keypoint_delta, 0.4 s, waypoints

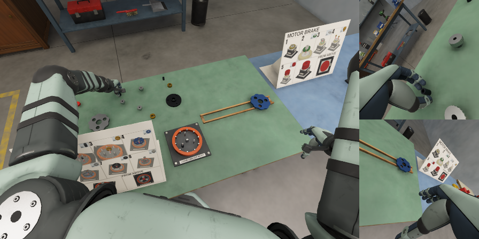R 447 542 210, -1 100 0, 37 0 93, 81, tips 13 -10 103, 18 89 104, 3 90 105, -11 90 102. L -334 695 568, 1 100 -1, 8 -1 -100, 22, tips 12 -22 104, 20 -56 105, 6 -57 105, -8 -34 55. Base. Head 12 60. Camera 715, 0 87 50, 100 0 0

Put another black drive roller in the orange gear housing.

R500500500500500500500500500t500500500i500500500r500500500 L500500499499501511500501491t500494500i500505500m500505500r500500500 B500500500 E500500
